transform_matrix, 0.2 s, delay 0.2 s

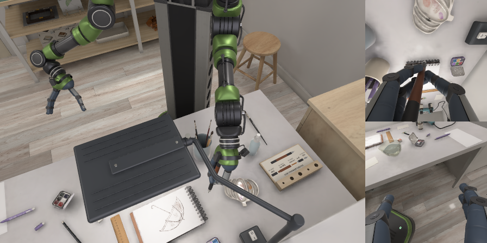R 380 -370 94, 66 35 -67, 45 -89 -3, 126, tips 0 -75 146, 12 74 147, -12 74 147. L 474 333 137, 33 -14 -93, 72 68 15, 0, tips 0 4 145, 12 -15 148, -12 0 145. Base. Camera 829 384 922, -55 -25 -80, -38 93 -3
right matrix: 0.606 0.445 0.659 0.380 0.278 -0.895 0.349 -0.370 0.745 -0.029 -0.666 0.094; gripper: 0.126; thumb: 0.000 -0.075 0.146; index: 0.012 0.074 0.147; middle: -0.012 0.074 0.147
left matrix: -0.612 0.716 0.335 0.474 0.719 0.681 -0.143 0.333 -0.330 0.153 -0.931 0.137; gripper: 0.000; thumb: 0.000 0.004 0.145; index: 0.012 -0.015 0.148; middle: -0.012 0.000 0.145
base: 0.000 0.000 0.000

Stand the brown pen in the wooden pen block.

right matrix: 0.606 0.445 0.659 0.380 0.278 -0.895 0.349 -0.369 0.745 -0.029 -0.666 0.094
left matrix: -0.736 0.628 0.253 0.409 0.656 0.753 0.039 0.427 -0.166 0.195 -0.967 0.139; gripper: 0.001; thumb: 0.000 -0.006 0.139; index: 0.012 -0.002 0.143; middle: -0.012 0.004 0.143
